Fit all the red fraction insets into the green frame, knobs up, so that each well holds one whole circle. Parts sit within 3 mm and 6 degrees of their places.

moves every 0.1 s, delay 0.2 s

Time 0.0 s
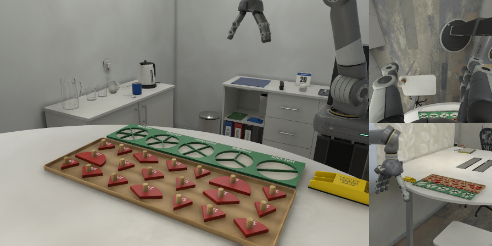C520 R574534629500600500582500443152t500408676i530590678m500590678r470590678e641487560

hold
R500498500
R500492500e500492500
R500485500e500484500
R500480500e500480500
R500475500e499480500
R500475500e499480500
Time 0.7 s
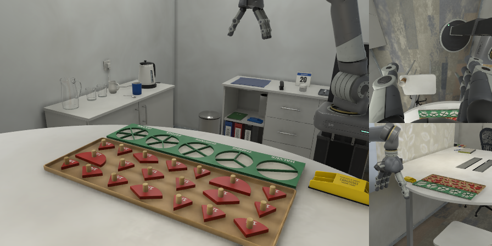C520 R574528629500600500582500443152t500408676i530590678m500590678r470590678e641481560

R500479500e500480500
R500480500e500480500
R500480500e500480500
R500480500e500480500
R501480500e500480500
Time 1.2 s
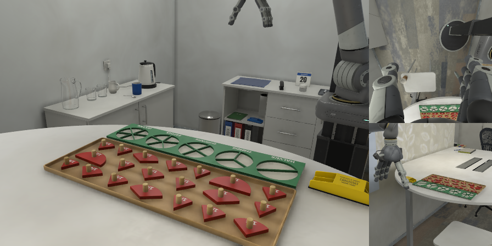C520 R574515629500600500582500443152t500408676i530590678m500590678r470590678e640470560

R501481500e500480500
R500481500e500480500
R500484500e501480499
R500491500e502484499
hold
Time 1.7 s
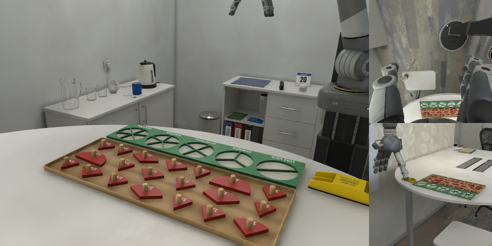C520 R574505629500600500582500443152t500408676i530590678m500590678r470590678e641458560

hold
hold
hold
hold
B502500498
B508500492
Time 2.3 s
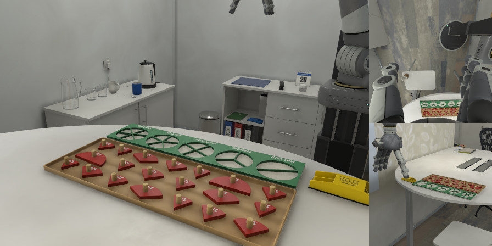C520 R574504629500600500582500443152t500408676i530590678m500590678r470590678e641457560

B517500484
B526499475
B535499465
B543498459
R500500500 B551498452
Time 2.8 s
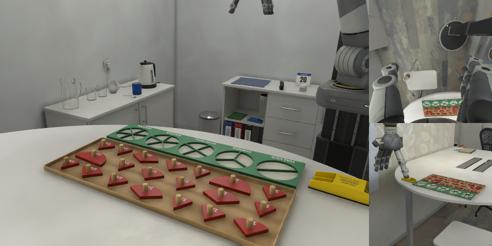C520 R573504629500600500578500438152t500408676i530590678m500590678r470590678e633457554

B557497447
B561497443
B564497440
B565496437
B566496436
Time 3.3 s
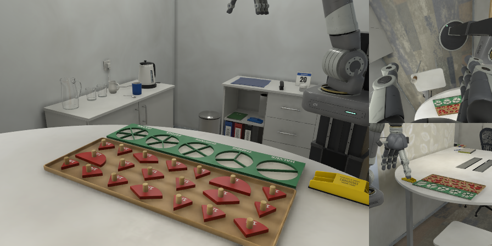C520 R566504625500600500564500424152t500408676i530590678m500590678r470590678e609457539

B566496439
B564496440
B560497443
B555497449
B549497453
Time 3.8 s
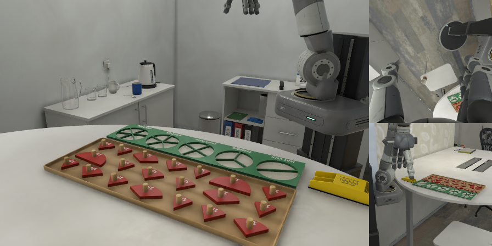C520 R558504624500600500544500410152t500408676i530590678m500590678r470590678e579457530

B542498461
B534499470
B525499477
R501499500 B516499484
hold
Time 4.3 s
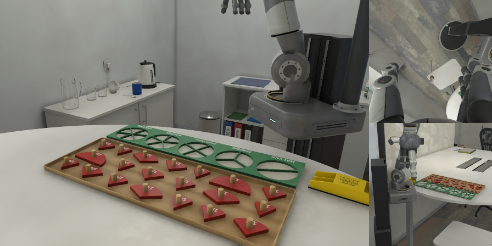C520 R552504624500600500529500404152t500408676i530590678m500590678r470590678e560457528

R501500500
hold
hold
hold
hold
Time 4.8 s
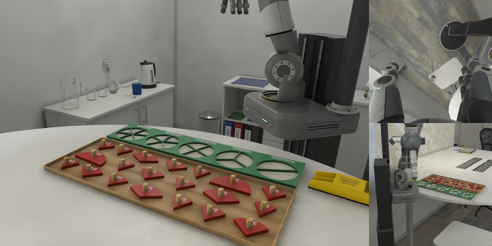C520 R552504624500600500528500404152t500408676i530590678m500590678r470590678e559457528

hold
hold
hold
hold
Ri500505498r500505498
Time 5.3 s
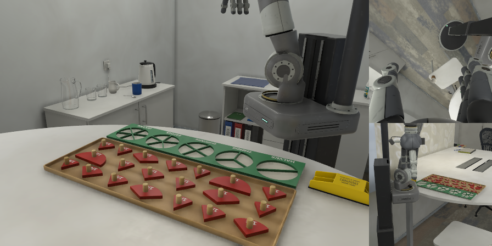C520 R552504624500600500527500404152t500408676i530590678m500590678r470590678e559457528

Ri500516492r500516492
Ri500522488r500522488
Ri500523486r500523486
Ri500516489r500516489
Ri500513490r500513490
Ri500509493r500509493
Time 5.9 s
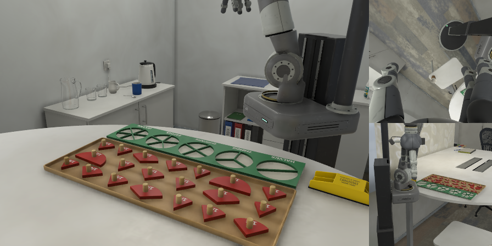C520 R552504624500600500527500404152t500407676i530616664m500590678r470616664e559457528

hold
Rt500504500m500497500
R499500499t500512500m500489500
R498500499500498500500m500488500
R493500496500495500500t500510499m500489499
R487501493500492500500t500508499m500490499
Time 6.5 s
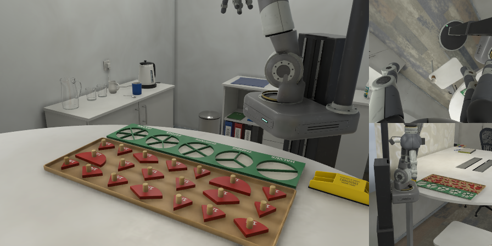C520 R551504624500600500528500404145t500415677i530625657m500583679r470625657e559457528

R479501487500487500500t500507500m500489500
R472502482500482500500t500507500m500488500
R466503477499477500500t500507500m500488500
R462504473499474499500t500507500m500488500
R460505469500472499500t500508500m500488500
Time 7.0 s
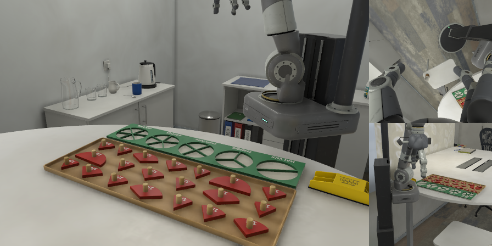C520 R540505617500600500551500414116t500426676i530625657m500565678r470625657e564455523

R462506466500471500500t500508500m500488500
R464507464499470500500t500509500m500488500
R466508463499471500500t500509500m500488500
R466510461499471500500t500510500m500488500
R469511459499471500500t500510500m500488500
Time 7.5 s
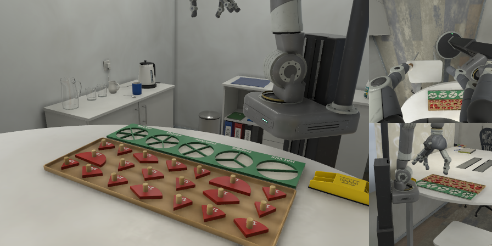C520 R519508599502600500589499455088t500437676i530625657m500548678r470625657e575453518

R472512458499471500500t500510500m500488500
R474514457499471500500t500509500m500488500
R476515457500471500500t500511500m500488500
R479515455500471500500t500512500m500489500
R482515454499471500500t500512500m500495500
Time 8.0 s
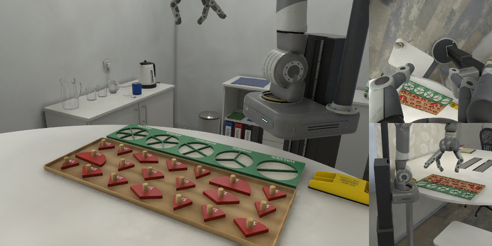C520 R503515575502600501599497511057t500450676i530625657m500530678r470625657e582452518

R484516454499471500500t500512500m500495500
R486517453500471500500t500513500
R488516453500471500500t500513499
R491516452500471500500m500499500
R493517452499472500500t500506498i500499501m500491497r500499501
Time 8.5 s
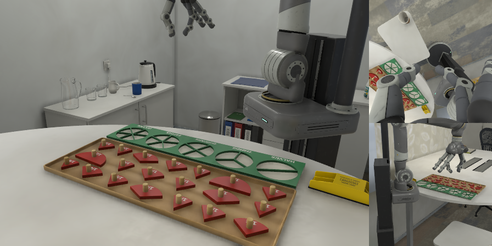C520 R494524552503600502581496559034t500465676i530625657m500521678r470625657e586453518

R495516452499471500500t500502500i500500499m500501500r500500499
R498515453500471500500t500502500i500500499m500498499r500500499
R501514453500471500500t500509498i500497502m500489496r500497502
R503514453500471500500t500504501i500501499m500502501r500501499
R506513453499471500500t500505498i500499501m500494498r500499501e503501507
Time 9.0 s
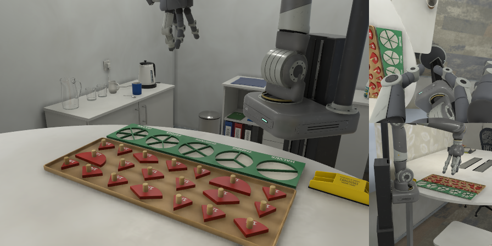C520 R491534523502600505531495595021t500474675i530624657m500518677r470624657e588453519

R508511454499471500500t500499501i500502499m500509503r500502499
R510510456500471501500
R512510456500471500500
R514508456499471500500
R516506457499471500500m500501500
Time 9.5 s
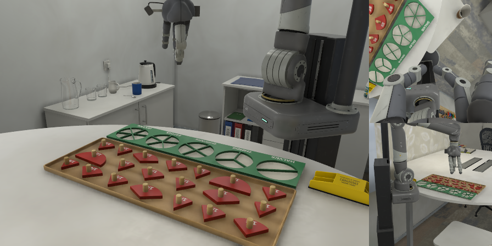C520 R495540497498600506474494596018t500478675i530625656m500519678r470625656e589453521

R518505460500472500500
R519504462500473500500
R518503466499476500500
R517503472499479500500
R514502481499484500500
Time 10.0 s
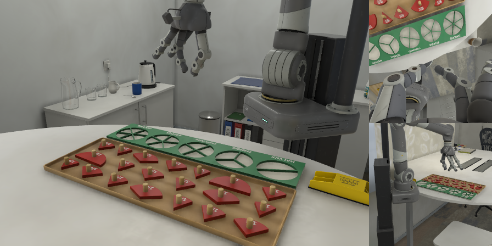C520 R505544474496600505427493568020t500477676i530625657m500521678r470625657e589453522

R509501487499489500500
R505500492499494500500
R502500497
R501500499
R500500500500500500500
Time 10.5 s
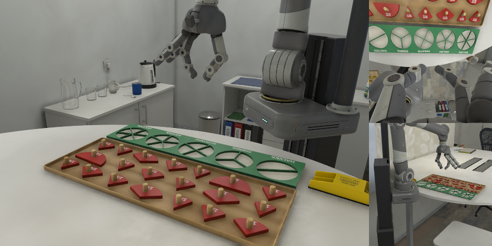C520 R510544465494600503413493549020t500477676i530625657m500521678r470625657e589453523

R500500500
hold
hold
R500500493500496500500
R500500483500491500500
R501500465500483499500
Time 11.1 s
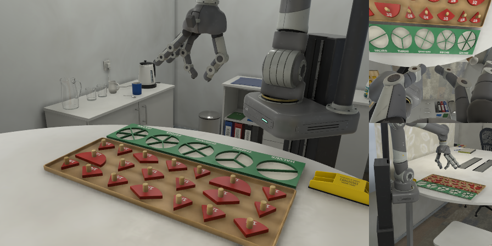C520 R510544464494600503412493547020t500477676i530625657m500521678r470625657e589453523

R501500449500475499500
R501500441500471500500
R501500439499469500500
R501500439499469500500
R501500438499469500500
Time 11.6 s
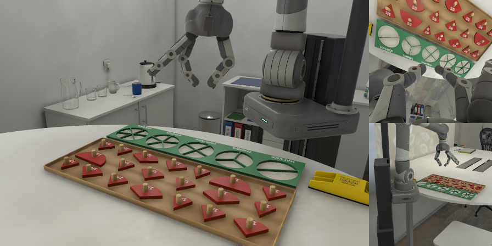C520 R511544437495600501400494502020t500477676i530625657m500521678r470625657e579452508

R501500438499469500500
R501500438498469500500
R501500439498469500500e485511459
R501502440499469501500
R501512442499471501500
